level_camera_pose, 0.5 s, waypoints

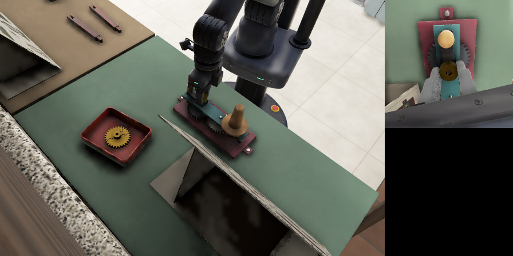R 69 678 601, 0 100 0, 50 0 86, 27. Base. Camera 761, 5 81 58, 100 -6 0
R517670400500600500550500586027 B500500500

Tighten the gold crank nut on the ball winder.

R518670400500600500600500495021
